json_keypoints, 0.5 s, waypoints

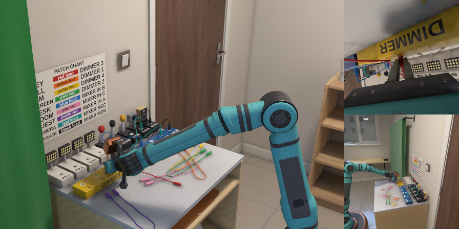R 645 549 55, 87 4 -49, -5 100 0, 12. Camera -711 1126 949, 76 -50 -41, -54 -84 2
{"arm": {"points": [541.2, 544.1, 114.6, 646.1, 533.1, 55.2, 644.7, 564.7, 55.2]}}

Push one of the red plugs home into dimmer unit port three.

{"arm": {"points": [543.8, 545.2, 117.4, 647.2, 540.1, 55.8, 646.2, 560.0, 55.8]}}
